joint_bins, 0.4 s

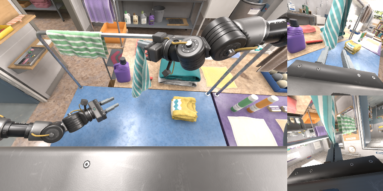R joints 103 32 -100 133 -20 -49 -63, 525 8 1367, 67 70 -26, -72 69 0, 2. L joints 47 61 -114 126 39 -4 40, 408 164 1092, 61 -77 -17, -79 -62 0, 40. Torso joints 944. Base. Head 0 58. Camera 119 0 1625, 53 0 -85, 0 -100 0

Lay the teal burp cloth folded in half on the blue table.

128 128 128 128 128 128 127 8 128 120 131 127 128 121 128 82 128 128 128 128 128 128
